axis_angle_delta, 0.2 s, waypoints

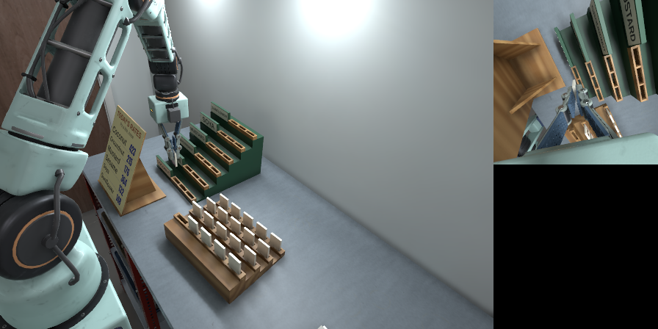R 400 356 995, -1 0 -100, 99 -12 -1, 5. Base. Camera 84 -370 1511, 52 62 -58, 78 -62 5

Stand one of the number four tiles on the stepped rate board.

position: 0.6 1.4 -1.2; rotation: 0.01 -0.07 1.00 6.7; gripper: 0.0
base: 0.0 0.0 0.0
